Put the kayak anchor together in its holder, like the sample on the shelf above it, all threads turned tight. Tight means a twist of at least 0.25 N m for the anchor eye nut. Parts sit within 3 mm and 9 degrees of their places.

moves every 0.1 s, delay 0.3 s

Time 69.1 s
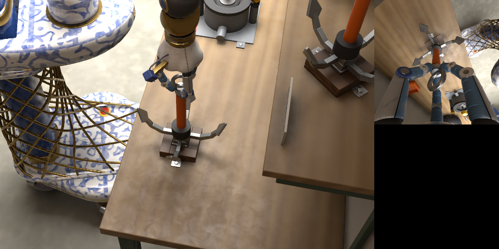C554 R501722436500600500466500594019t500482646i515508647m484510646e454651503

hold
R500501500500501500500
R500501501500518500500
R500501501500540499500
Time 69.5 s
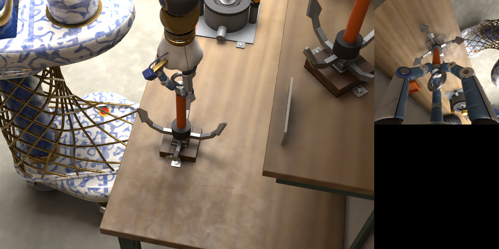C554 R501721436500600500466500594019t500483646i515509646m484510646e454651503

R500501501500553499500
R500500501500556500500
R500501501500556500500
R501501501500555500500
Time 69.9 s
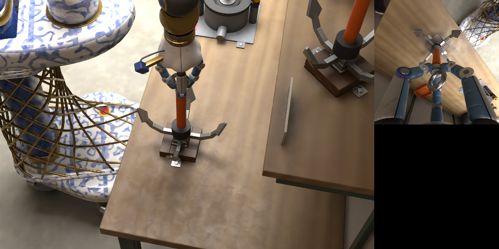C554 R501722437501600499515500599019t500482646i514509646m484510646e455651504

R501501501500555500500
R501501500500555500500
R501501500500556499500t501516493i478489487
R501501500500556499500
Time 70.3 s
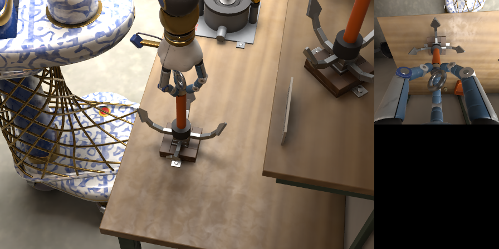C554 R501722437500600499583500556019t500482646i515508646m484510646e458651507

R501501501500556500500
R501501501501556500500
R501501500501555500500t501516492
R501501500500555500500
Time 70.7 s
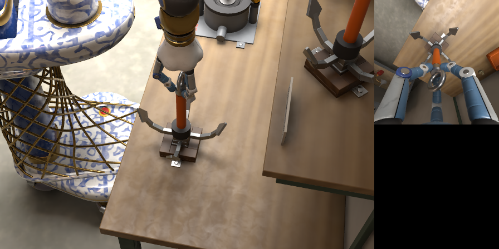C554 R501722437500600499597499475019t500482647i515508646m485510646e461652508

R501501500500556500500
R501500500500556500500
R501501500500555500500
R501501500500555500500
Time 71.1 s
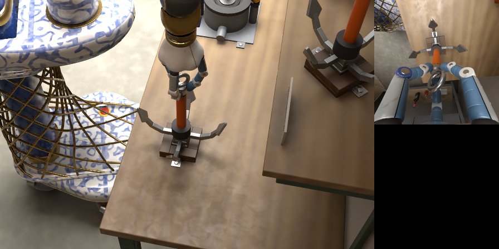C554 R501722437500600499547499412019t500483646i514508646m484510646e465654510

R501501500500556500500t501515492i478489487m519488488
R501501500500556500500t501515492
R501500500500556500500t501515492
R500500500500556500500t501515493
